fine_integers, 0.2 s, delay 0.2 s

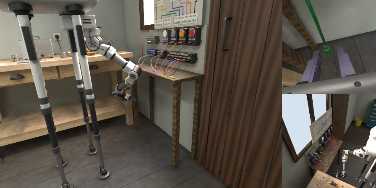R 602 146 446, 81 -4 -58, -6 -100 -2, 30. Base. Camera -113 -1271 1061, 46 82 -33, 86 -50 -5
60219,14633,44596,27809,-924,14294,2962,0,0,0

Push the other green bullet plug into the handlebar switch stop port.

60539,14619,44234,27828,-906,14265,2962,-7,-3,-4
